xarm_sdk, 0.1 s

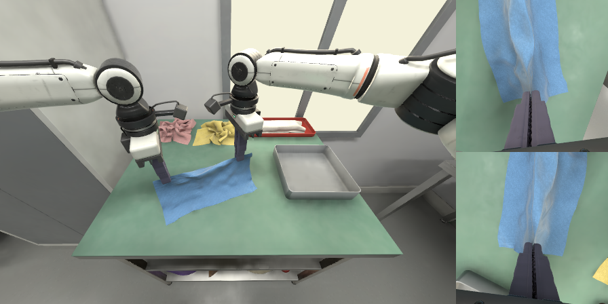R 506 -37 111, 0 0 -100, 92 38 0, 2. L 418 177 111, 0 0 -100, -93 -38 0, 2. Base. Head 0 43. Camera 153 0 456, 73 0 -68, 0 -100 0
right.set_servo_cartesian([505.9, -37.1, 111.0, 179.8, -0.1, 112.3])
right.set_gripper_position(12)
left.set_servo_cartesian([418.5, 176.8, 111.0, 179.9, -0.2, -67.7])
left.set_gripper_position(13)
base.move(0.0, 0.0, 0.0)
head.move(0.0, 42.9)

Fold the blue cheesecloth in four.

right.set_servo_cartesian([505.9, -40.1, 116.0, 179.8, -0.1, 111.3])
right.set_gripper_position(19)
left.set_servo_cartesian([421.3, 176.7, 116.0, 180.5, 0.0, -68.7])
left.set_gripper_position(19)
